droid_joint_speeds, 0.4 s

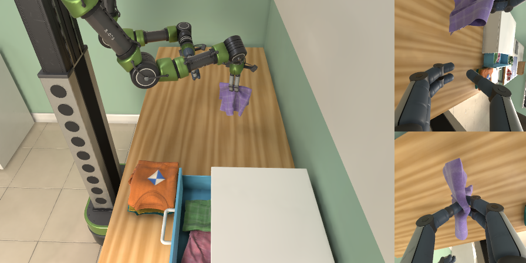R joints -19 21 80 34 -77 124, 591 18 1014, 1 2 -100, -27 -96 -2, 0, tips 0 -5 141, 12 8 144, -12 9 145. L joints 15 -15 106 81 -95 74, 414 104 1021, 29 -62 -73, -7 -78 63, 22, tips 0 20 146, 12 -19 147, -12 -19 146. Torso joints 803. Base. Camera 470 -1089 1765, -3 74 -67, 100 3 -1

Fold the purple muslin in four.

[0.01, -0.20, -0.11, 0.04, 0.72, 0.22, 1.00, 0.000, 0.000, 0.000, 0.000, 0.000, 0.000, 0.000, 0.000, 0.000, 0.00, 0.00, 0.00, 0.00, 0.00, 0.00, 0.82, 0.000, 0.000, 0.000, 0.000, 0.000, 0.000, 0.000, 0.000, 0.000, 0.000, 0.000, 0.000, 0.000]
